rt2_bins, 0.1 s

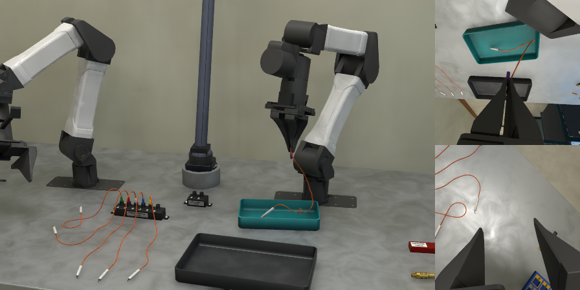R 318 -350 121, 56 33 -76, 75 -60 29, 75. L 157 246 167, 33 -8 -94, 27 96 1, 4. Camera 1411 332 606, -93 -19 -33, -20 98 -1

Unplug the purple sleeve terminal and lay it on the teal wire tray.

0 128 128 128 128 128 128 0 127 119 117 129 130 128 255
